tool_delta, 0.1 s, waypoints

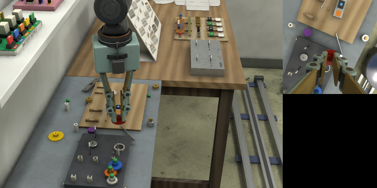R -70 650 935, 0 100 3, 99 0 16, 14. Base. Camera 759, 0 53 85, 100 0 0

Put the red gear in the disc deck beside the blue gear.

R400473503501498500486 B500500500
